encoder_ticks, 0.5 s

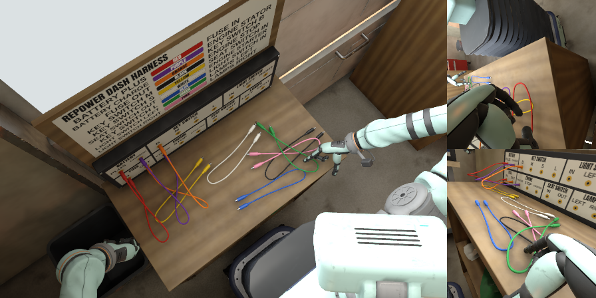R joints 37 105 -73 136 138 -9 -27, 290 -251 11, -28 46 -84, 89 45 -5, 56, tips 12 -5 104, 13 91 103, 5 37 63. L joints 58 102 -51 116 138 -71 -95, 446 343 144, 60 3 -80, 53 74 42, 10, tips 14 -23 90, 14 -56 91, 5 -36 63. Torso joints 208. Base. Camera 242 160 1075, 25 -18 -95, -60 -80 0
2468,3247,1220,3597,3616,1944,1740,56,12,-5,104,13,91,103,5,37,63,2711,3213,1468,3373,3623,1245,966,10,14,-23,90,14,-56,91,5,-36,63,208,0,0,2048

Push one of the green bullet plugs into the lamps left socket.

2427,3266,1253,3604,3706,1942,1649,53,12,-5,104,13,84,105,5,37,63,2710,3213,1468,3374,3623,1246,965,10,14,-23,90,14,-56,91,5,-37,63,208,0,0,2048
